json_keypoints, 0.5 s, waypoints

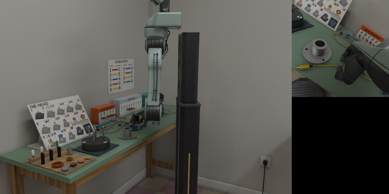R 194 -187 40, 7 16 -98, 91 -41 0, 10, tips 22 36 128, 23 77 130, 8 53 89, -13 48 80. Base. Camera 132 1633 586, 1 -98 -18, -100 -1 0
{"arm": {"points": [185.9, -206.3, 157.8, 180.6, -181.1, 39.6, 207.7, -193.3, 39.5], "thumb": [21.8, 35.9, 128.5], "index": [23.4, 76.6, 130.3], "middle": [8.4, 52.9, 89.4], "ring": [-13.5, 48.5, 79.8]}, "base": [0.0, 0.0, 0.000]}

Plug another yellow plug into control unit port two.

{"arm": {"points": [198.1, -184.1, 114.3, 192.7, -158.9, -3.8, 219.2, -171.0, -4.0], "thumb": [21.8, 36.8, 128.5], "index": [23.2, 76.4, 130.3], "middle": [8.4, 52.9, 89.6], "ring": [-13.5, 48.5, 79.9]}}
